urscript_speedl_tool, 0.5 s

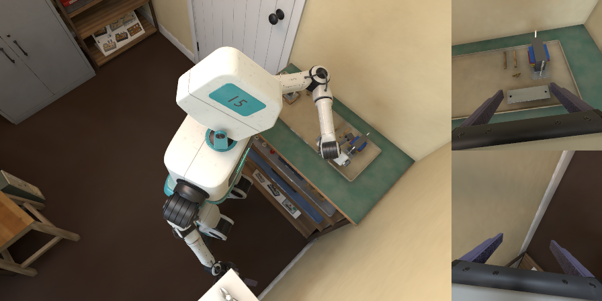R 103 1627 11, 62 77 -15, -65 61 44, 128. L 494 1194 529, 40 84 36, 67 0 -74, 128. Base. Camera 2038, 0 91 41, 100 0 0

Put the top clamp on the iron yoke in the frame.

speedl(in_tool([0.000, 0.000, 0.000, 0.00, 0.00, 0.00]), a=5) # right
rq_move(0) # right
speedl(in_tool([-0.018, 0.003, 0.032, 0.00, 0.00, 0.00]), a=5) # left
rq_move(0) # left
set_base([0.000, 0.000, 0.000])
